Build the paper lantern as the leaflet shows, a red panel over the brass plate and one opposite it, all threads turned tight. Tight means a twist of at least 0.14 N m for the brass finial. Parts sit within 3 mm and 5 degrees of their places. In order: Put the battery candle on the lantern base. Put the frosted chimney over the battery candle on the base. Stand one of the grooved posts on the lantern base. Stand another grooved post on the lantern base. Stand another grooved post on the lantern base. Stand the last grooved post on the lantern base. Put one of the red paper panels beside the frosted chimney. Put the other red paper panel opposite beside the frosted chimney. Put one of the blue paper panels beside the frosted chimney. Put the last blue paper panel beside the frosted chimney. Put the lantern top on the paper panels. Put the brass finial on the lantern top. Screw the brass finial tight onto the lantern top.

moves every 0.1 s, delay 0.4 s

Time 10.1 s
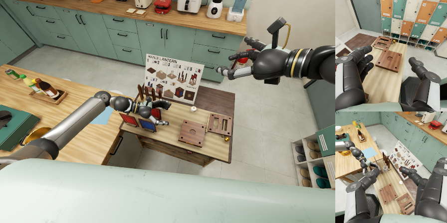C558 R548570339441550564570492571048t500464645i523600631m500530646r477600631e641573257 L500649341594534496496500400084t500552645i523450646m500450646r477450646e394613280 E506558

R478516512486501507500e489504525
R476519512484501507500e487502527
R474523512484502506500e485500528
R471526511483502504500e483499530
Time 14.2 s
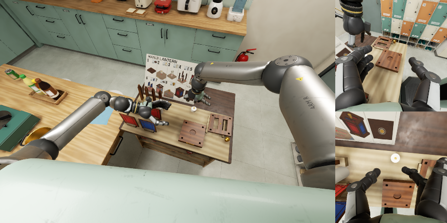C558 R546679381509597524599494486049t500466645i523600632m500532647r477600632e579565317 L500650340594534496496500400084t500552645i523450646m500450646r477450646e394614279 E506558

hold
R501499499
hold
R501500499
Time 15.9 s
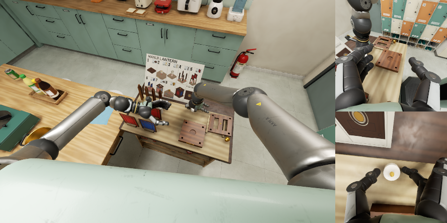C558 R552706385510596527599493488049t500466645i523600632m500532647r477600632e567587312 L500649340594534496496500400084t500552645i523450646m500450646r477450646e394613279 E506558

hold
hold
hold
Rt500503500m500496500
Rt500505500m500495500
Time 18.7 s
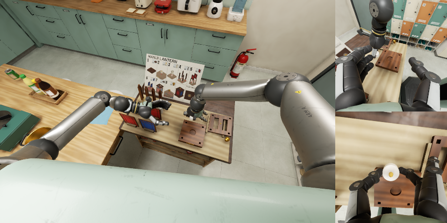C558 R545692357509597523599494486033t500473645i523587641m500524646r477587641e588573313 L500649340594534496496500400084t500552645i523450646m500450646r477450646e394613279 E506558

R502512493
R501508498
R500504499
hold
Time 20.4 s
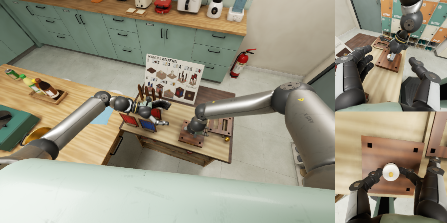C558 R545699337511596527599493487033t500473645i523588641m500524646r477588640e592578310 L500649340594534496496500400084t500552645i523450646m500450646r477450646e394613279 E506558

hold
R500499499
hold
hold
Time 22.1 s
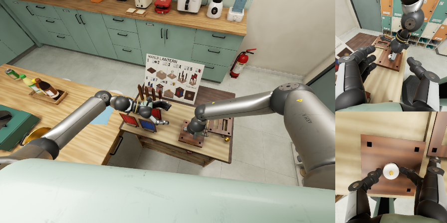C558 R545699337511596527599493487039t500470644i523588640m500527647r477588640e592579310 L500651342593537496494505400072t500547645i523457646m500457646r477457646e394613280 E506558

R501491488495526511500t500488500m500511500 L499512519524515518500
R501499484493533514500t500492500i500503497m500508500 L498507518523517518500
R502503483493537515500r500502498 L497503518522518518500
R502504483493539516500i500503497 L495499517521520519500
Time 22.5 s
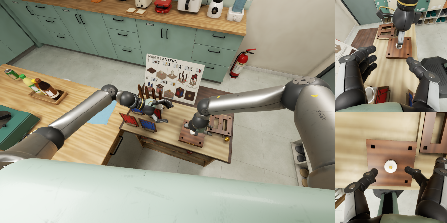C558 R545688335509596525597497478066t500457645i523598633m500541647r477598633e597573309 L501659349583555498476532408069t500545645i523458646m500458646r477458646e398610289 E506558

R502504483492540516500 L493494518520521519500
R502502485491539515500r500503497 L492492517518521519500
R501500486489540515500e523507477 L490492518517523519500
R501498488488539515500e520505478 L490495517515524519500
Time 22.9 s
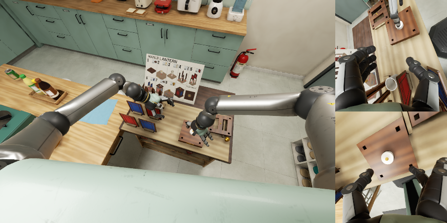C558 R545688329498599514573511432084t500448645i523600632m500550647r477600631e605576303 L499663357565576501444549434070t500545645i523457646m500457646r477457646e402604300 E506558

R502497489488539514500 L488502518514525520500
R502496490488539514500 L488511518513524520500
R502495490486540514500 L487521519512525520500
R504493492486538514500 L488529517510523518500
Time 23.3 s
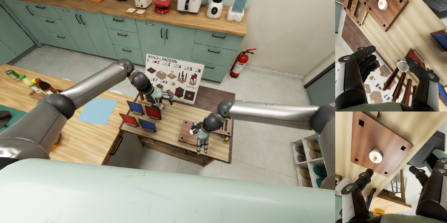C558 R545689322481598506517509402084t500448645i523600631m500550647r477600631e616581293 L495661366543590506414542471070t500545645i523457646m500457646r477457646e408594312 E506558

R505491494485537514500 L490534515508518515500
R505489495483537514500 L492534511506513511500
R506488496482538514500 L496526507503508506500
R507487496482537514500e515495476 L498517503502503503500
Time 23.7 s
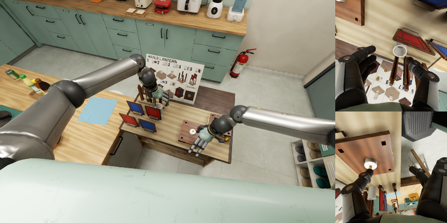C558 R545688318464593504459488410084t500448645i523600631m500550647r477600631e625584281 L489668375518598512402516512070t500545645i523457646m500457646r477457646e418587320 E506558

R508485497481536515500e514493476 L499508500
R510483497480536516500e513493475
R512482498480535516500
R514481499479535517500
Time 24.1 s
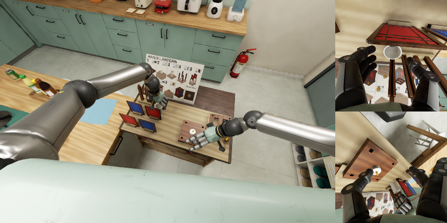C558 R547683316448585507423457453084t500448645i523600631m500550647r477600631e632584269 L486681380506598517405501530070t500545645i523457646m500457646r477457646e427588322 E506558

R515480499478533518500
R517478499478532518500
R519476499478531518500
R521474498477531520500 L499499499
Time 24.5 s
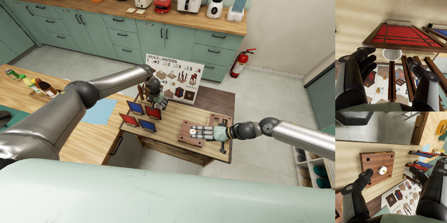C558 R552675316436575515426434512085t500448645i523600631m500550647r477600631e638580258 L486682380505598518405500530070t500545645i523457646m500457646r477457646e428589322 E506558

R521473497477529521500
R523472497476529522500
R524470496476527523500
R525468494475525524500
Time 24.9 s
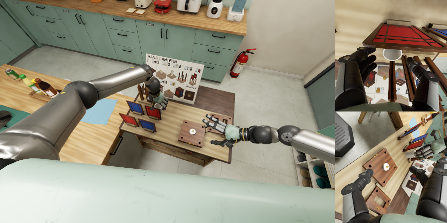C558 R560665316427563527465432564085t500448645i523600631m500550647r477600631e643574246 L486682380506598518405500530070t500545645i523457646m500457646r477457646e427589322 E506558

R525467494476523524500
R524468493477522523500
R518475493483516518500
R512483496489511512500
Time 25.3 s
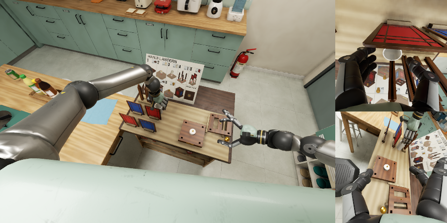C558 R570652316423550539518458589085t500448645i523600631m500550647r477600631e646563235 L486682380506598518405500530070t500545645i523457646m500457646r477457646e427589322 E506558

R505492498495505506500
hold
R499500499500500500500
hold
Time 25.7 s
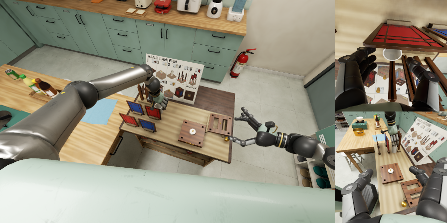C558 R580640314422540549551494586085t500448645i523600631m500550647r477600631e647552228 L486682380506598518405500530070t500545645i523457646m500457646r477457646e427589322 E506558

hold
Le503491505
L499499499e503483508
Le505481509
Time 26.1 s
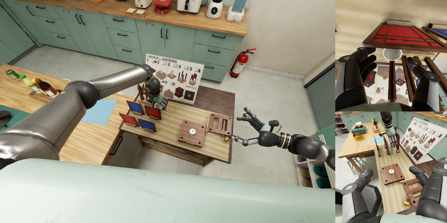C558 R581639314422538550554499584085t500448645i523600631m500550647r477600631e647550227 L486682380506598518405500530070t500545645i523457646m500457646r477457646e428589322 E506558

Le505483508
Le506483508
Le506483507
Le507484506
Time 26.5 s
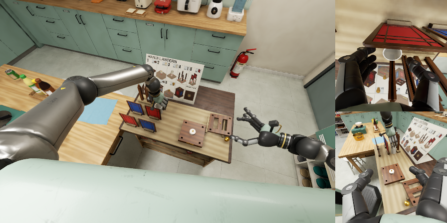C558 R581639314422538550554499584085t500448645i523600631m500550647r477600631e647550227 L486682380505598518405500530070t500545645i523457646m500457646r477457646e428585324 E506558

hold
hold
hold
hold
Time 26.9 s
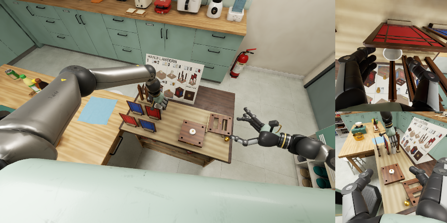C558 R581639314422538550554499584085t500448645i523600631m500550647r477600631e647550227 L486682380505598518405500530070t500545645i523457646m500457646r477457646e429578327 E506558

L498505500
L498511501
L499518502499501500500
L500523503
L500521502
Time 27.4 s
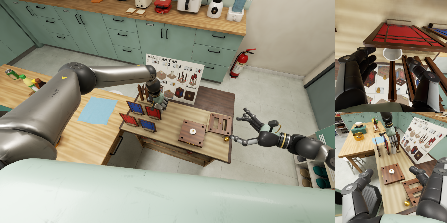C558 R581640314422538550554499584085t500448645i523600631m500550647r477600631e647550227 L486683380506598518405500530070t500545645i523457646m500457646r477457646e430576328 E506558

L500514501
L499506500
hold
L499499499
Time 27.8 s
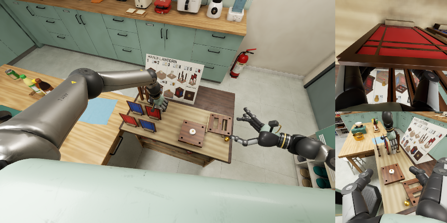C558 R581640314422539550554499584085t500448645i523600631m500550647r477600631e647550227 L486692381505599516405500531070t500545645i523457646m500457646r477457646e435580327 E506558

hold
Lt500498500i500502500m500502500r500502500
Lt500495500i500505500m500505500r500505500
hold
Lt500495500i500505500m500505500r500505500
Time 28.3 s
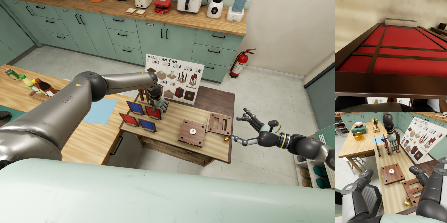C558 R581640314422539550554499584085t500448645i523600631m500550647r477600631e647550227 L486694382506598516405500531070t500545645i523457646m500457646r477457646e437583326 E506558

Lt500495500i500505500m500505500r500505500
Lt500495500i500505500m500505500r500505500
Lt500495500i500505500m500505500r500505500
Lt500499500i500505500m500505500r500505500
Lt500501500i500505500m500505500r500505500
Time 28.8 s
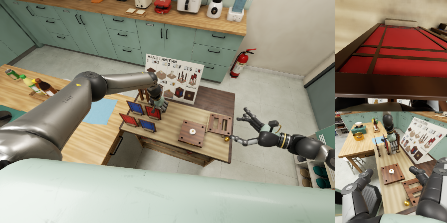C558 R581640314422538550554499584085t500448645i523600631m500550647r477600631e647550227 L486694382506598516405500531061t500541645i523462646m500462646r477462646e437583326 E506558

Li500505500m500499500r500505500
Li500505500m500499500r500505500
Li500505500r500505500
Li500505500r500505500
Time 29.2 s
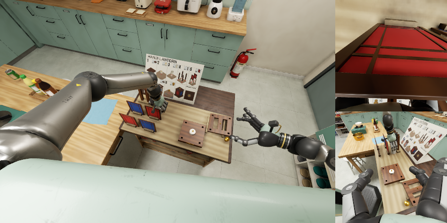C558 R581640314422538550554499584085t500448645i523600631m500550647r477600631e647550227 L486694382506598516405500531053t500537645i523467647m500467647r477467647e437583326 E506558

Li500505500r500505500
Li500505500r500505500
Li500499500r500505500
Li500499500r500505500
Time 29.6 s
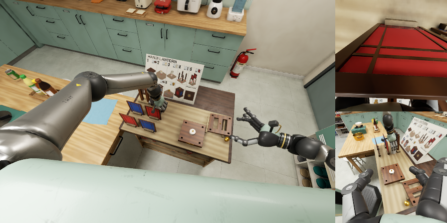C558 R581640314422538550554499584085t500448645i523600631m500550647r477600631e647550227 L486694382506598516405500531054t500538645i523473647m500466647r477473647e437583326 E506558

Lt500499500i500501500r500501500
Lt500494499i500504499m500503499r500502499
Lt500488498i500507498m500506499r500504498
L499498499t500485497i500508498m500507499r500506498
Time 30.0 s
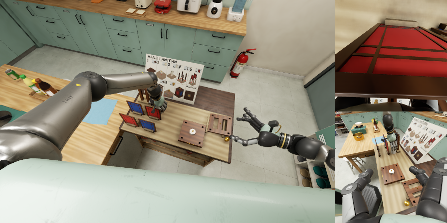C558 R581640314422538550554499584085t500448645i523600631m500550647r477600631e647550227 L486694382506598516405500531055t500539645i523476647m500466647r477478647e437583326 E506558

L499494499
L499487499i500509498m500506499r500508498
L501478499e494486504
L505472496501501499500e493483506
L515472492502502499500r500507498
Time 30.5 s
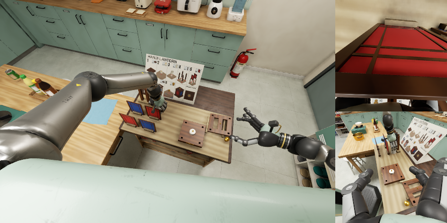C558 R581640314422538550554499584085t500448645i523600631m500550647r477600631e647550227 L486694382506598516405500531051t500537645i523477646m500469646r477479646e437583326 E506558

L528476487502504498500
L541481481503505497500
L551483476505506497500
R499499499 L553483474505506497500
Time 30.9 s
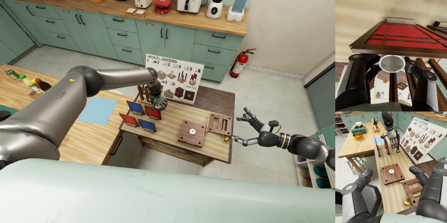C558 R581639314422538550554499584085t500448645i523600631m500550647r477600631e647550227 L487686381506598517405501531050t500536645i523477647m500469646r477479646e433577327 E506558

L553481473505504496500e523497502
L551479471504503497500e528494502
L549478469504501498500e533494501
L548479465502498499500
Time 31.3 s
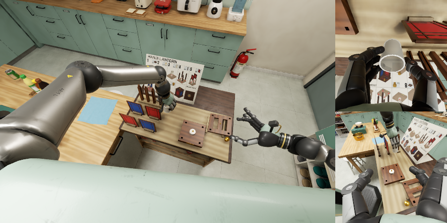C558 R581640314422538550554499584085t500448645i523600631m500550647r477600631e647550227 L504678374511597522407502538050t500536645i523477647m500469646r477479646e436575328 E506558

L541485462499496501500
L532495458496494503500
L521507457493493505500
L511517464492494504500
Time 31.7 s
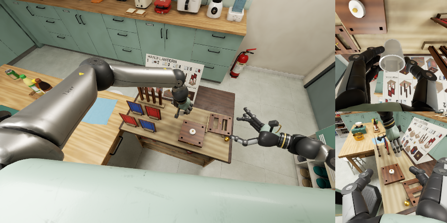C558 R581639314422538550554499584085t500448645i523600631m500550647r477600631e647550227 L527669362516595528409503542050t500536645i523477647m500469646r477479646e448572329 E506558

L503522476493496503500
L498520487495498502500
L498514495
L499507499
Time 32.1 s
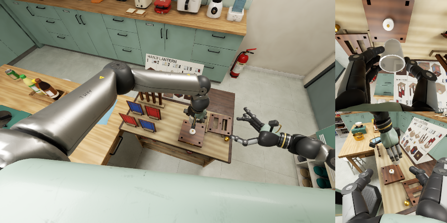C558 R580639314422538550554499584085t500448645i523600631m500550647r477600631e646550227 L542667344510597523406501534050t500536645i523477647m500469646r477479646e464575326 E506558

L499501499
hold
hold
L499503499
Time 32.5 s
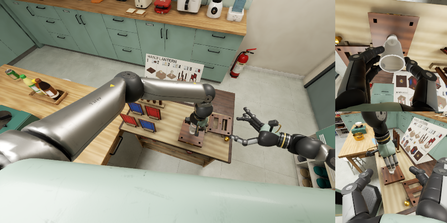C558 R580639314422539550554499584085t500448645i523600631m500550647r477600631e646550227 L543676338506598516405501530050t500536645i523477647m500469646r477479646e469580323 E506558

L499509498
L499515498
L499518499
L499519498
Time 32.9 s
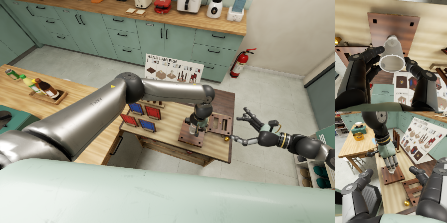C558 R580639314422538550554499584085t500448645i523600631m500550647r477600631e646550227 L543676338506598516405501530050t500536645i523477647m500469646r477479646e469580322 E506558

L499515498
L499510499
L499505499
hold
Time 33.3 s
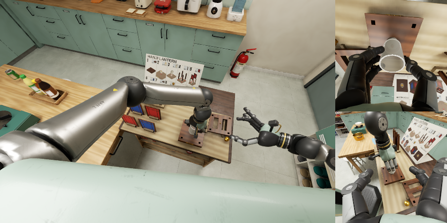C558 R580639314422539550554499584085t500448645i523600631m500550647r477600631e646550227 L543683338506598516405501530050t500536645i523477647m500469646r477479646e470584321 E506558

hold
Lt500490499i500506499m500505500r500505499
Lt500497500i500502500m500502500r500502500
Lt500501500i500499500m500499500r500499500
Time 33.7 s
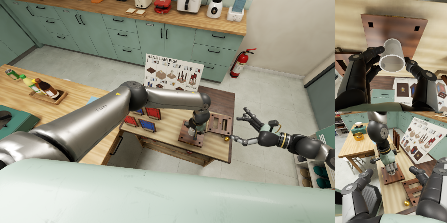C558 R580639314422539550554499584085t500448645i523600631m500550647r477600631e646550227 L543688338506598516405501530050t500536645i523477647m500469646r477479646e471586319 E506558

hold
Li500499500m500499500r500499500
Lt500501500i500499500m500499500r500499500
L499495499t500503500i500497500m500497500r500497500
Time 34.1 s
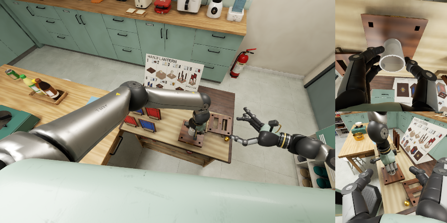C558 R580639314422538550554499584085t500448645i523600631m500550647r477600631e646550227 L543688338506598516405501530052t500538645i523476647m500468646r477479647e471586319 E506558

L499490499t500507500i500491500m500493500r500490500
L499483499t500510500i500485500m500490500r500484500e501490504
L499478499i500484500m500491500r500482500e500486506
L499475499t500505500m500495500
L499475499t500501500
L499480499t500498500
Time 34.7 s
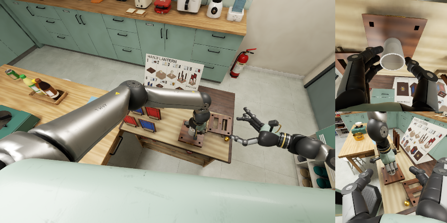C558 R580639314422538550554499584085t500448645i523600631m500550647r477600631e646550227 L543686338506598517405501530058t500541645i523473647m500465646r477475647e471586320 E506558

L498487499
Lt500497500
hold
L499499499
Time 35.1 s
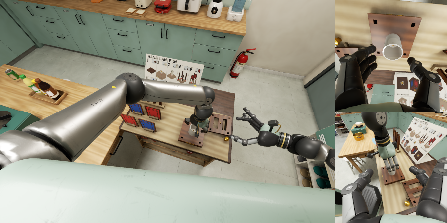C558 R580639314422538550554499584085t500448645i523600631m500550647r477600631e646550227 L543676337506598517405501531073t500548645i523458647m500457646r477458647e469580323 E506558

hold
hold
Lt500504501i500491501m500495501r500491501
Lt500512503i500477499m500485503r500474499
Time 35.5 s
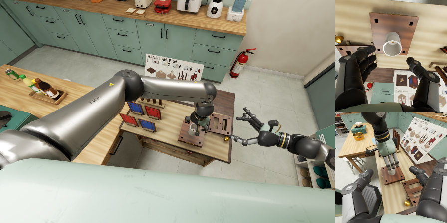C558 R580639314422538550554499584085t500448645i523600631m500550647r477600631e646550227 L543673337506598516405501530070t500545645i523457647m500457646r477457647e469579323 E506558

Lt500521502i500457492m500475501r500452490
Lt500524500i500452484m500474499r500458488
Lt500519499i500469488r500468486
Lt500511498i500483490r500482488
Lt500508498i500491493
Lt500504498i500493494
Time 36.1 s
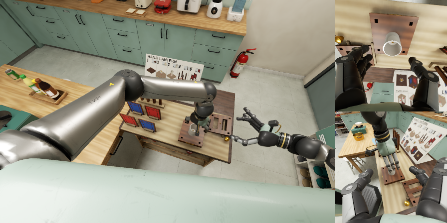C558 R580639314422538550554499584085t500448645i523600631m500550647r477600631e646550227 L543673337506598516405501530094t500555647i523436647m500444649r477433647e469578323 E506558

L499499499500499500500t500501499m500501500r500497497
L502497498499496497500t500495500m500505500
L507495496497491494500t500492500m500508500
L512492494494485489500t500490500m500510500
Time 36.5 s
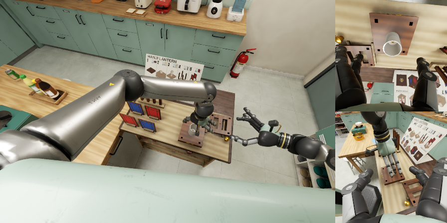C558 R580639314422538550554499584085t500448645i523600631m500550647r477600631e646550227 L543673337506598516405501530126t500573646i523402633m500427647r477400632e469578323 E506558

L517488493491479485500t500490499m500510499
L517486495489475482500t500492499m500510499
L516484499488472481500t500493499m500510499
L511483506488469481500t500494500m500510500
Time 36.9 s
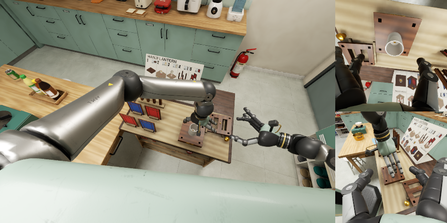C558 R580639314422538550554499584085t500448645i523600631m500550647r477600631e646550227 L545672337509598515403505524121t500570646i523398629m500432647r477401632e468579323 E506558

L506483513488468482500t500494500m500511500
L498484520487467483500t500493500m500512500e468516495
L491484525487467483500t500492500m500512500e466515494
L483486530488466484500t500491500m500512500
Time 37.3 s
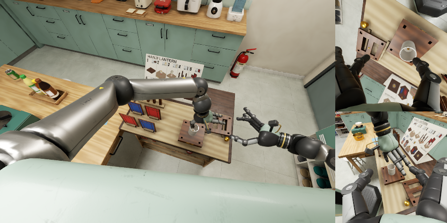C558 R580639314422538550554499584085t500448645i523600631m500550647r477600631e646550227 L553666335530595507406530485098t500560645i523398629m500444646r477401632e459585323 E506558

L474488535488464485500t500491500m500512500
L467489536488466487500t500491500m500512500
L461489536489467488500t500491500m500512500
L458490534491469489500t500491500m500511500
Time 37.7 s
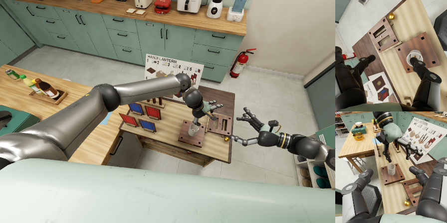C558 R580639314422538550554499584085t500448645i523600631m500550647r477600631e646550227 L554659344550586509436544437079t500554645i523398629m500457646r477401632e445593321 E506558

L453491533491470490500t500491500m500505500e465506487
L450493531492472491500t500490500m500504500e466503487
L448496529493473492500t500489500e468503485
L446500524494474493500t500488500e470504482
